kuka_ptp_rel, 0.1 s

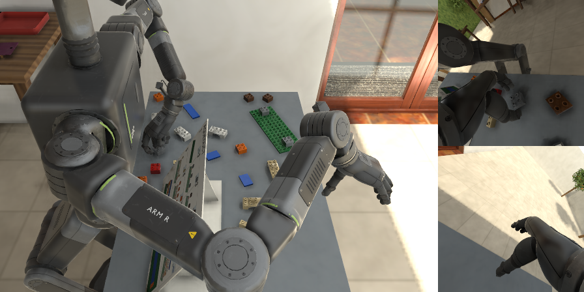R joints 83 37 -75 96 -126 81 -123, 567 -146 1047, 0 0 -100, 100 0 0, 96, tips 15 -12 123, 21 106 124, 4 106 125, -13 107 122, -28 104 102. L joints 2 85 -59 134 84 -57 -102, 60 279 795, 0 0 -100, 76 65 0, 53, tips 15 -12 125, 24 -80 126, 6 -81 125, -10 -40 66, -21 -39 60. Torso joints 335. Base. Camera 258 -676 1688, 1 73 -69, 100 -1 0

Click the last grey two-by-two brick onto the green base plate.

L: PTP_REL {A1 -0.23, A2 -0.71, A3 -0.23, A4 -0.78, A5 -0.48, A6 0.09, A7 -0.21}
L: GRIP(41.2)
L: SET_thumb({thumb_x 1.0, thumb_y -13.2, thumb_z -1.9})
L: SET_index({index_x 0.0, index_y 8.6, index_z -0.9})
L: SET_middle({middle_x 0.0, middle_y 7.5, middle_z -0.9})
L: SET_ring({ring_x 0.1, ring_y -1.1, ring_z -2.1})
L: SET_little({little_x -0.3, little_y 0.0, little_z -1.9})
